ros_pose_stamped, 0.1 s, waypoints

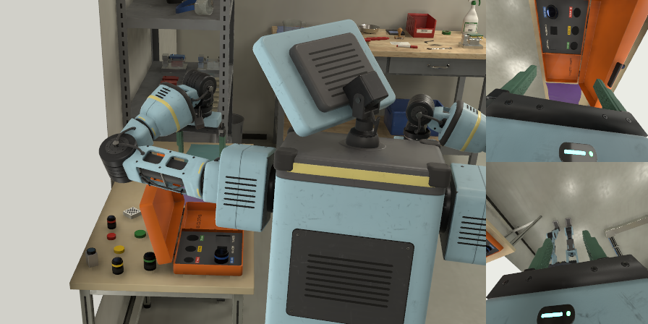R 355 -141 297, 0 0 -100, 1 -100 0, 58. L 346 448 323, 8 0 -100, 0 100 0, 110. Base. Camera -1264 14 1052, 89 17 -41, 20 -98 3
right_pose: {position: {x: 0.3545, y: -0.1414, z: 0.2975}, orientation: {x: 1.000, y: 0.004, z: -0.001, w: 0.000}}
right_gripper: {position: 0.0581}
left_pose: {position: {x: 0.3456, y: 0.4476, z: 0.3234}, orientation: {x: -0.001, y: 0.999, z: 0.000, w: 0.042}}
left_gripper: {position: 0.1100}
base: {forward: 0.0000, left: 0.0000, turn_left: 0.000}

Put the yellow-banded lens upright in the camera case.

right_pose: {position: {x: 0.3549, y: -0.1415, z: 0.2976}, orientation: {x: 1.000, y: 0.000, z: 0.000, w: 0.000}}
left_pose: {position: {x: 0.3454, y: 0.4471, z: 0.3238}, orientation: {x: 0.000, y: 0.999, z: 0.001, w: 0.042}}
base: {forward: 0.0005, left: 0.0059, turn_left: 0.000}
